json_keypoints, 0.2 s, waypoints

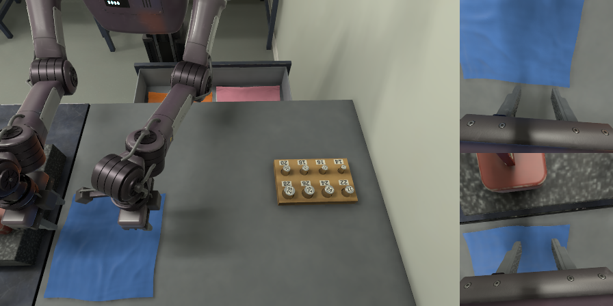R 643 -127 982, 0 -1 -100, -100 -5 0, 50. L 633 94 982, 0 0 -100, -100 -5 0, 50. Base. Camera 819 290 1626, -49 -2 -87, -5 100 1
{"right": {"points": [643.1, -126.0, 1101.8, 677.4, -125.1, 981.6, 607.9, -128.4, 981.9]}, "left": {"points": [632.9, 93.9, 1102.1, 598.1, 91.8, 982.1, 668.0, 95.5, 982.1]}, "base": [0.0, 0.0, 0.000]}

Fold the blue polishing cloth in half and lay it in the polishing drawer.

{"right": {"points": [672.4, -124.8, 1101.7, 707.1, -123.4, 981.6, 637.5, -126.7, 981.7]}, "left": {"points": [661.8, 92.2, 1101.5, 626.9, 90.0, 981.5, 696.9, 93.8, 981.5]}, "base": [0.1, 0.0, 0.000]}
